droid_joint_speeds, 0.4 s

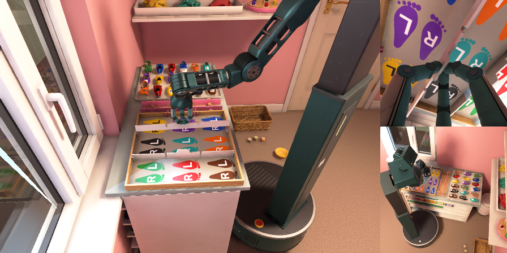R joints -68 30 63 -40 -104 -81, 311 379 93, 0 -3 -100, -79 62 -2, 0, tips 0 -12 152, 5 3 151, -5 3 150. Torso joints 707. Base. Camera -331 888 758, 58 -50 -65, -65 -76 -1

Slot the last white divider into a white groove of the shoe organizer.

[0.00, 0.03, -0.16, 0.02, 0.11, 0.09, 0.77, 0.000, 0.000, 0.000, 0.000, 0.000, 0.000, 0.000, 0.000, 0.000, 0.000, 0.000, 0.000, 0.000]
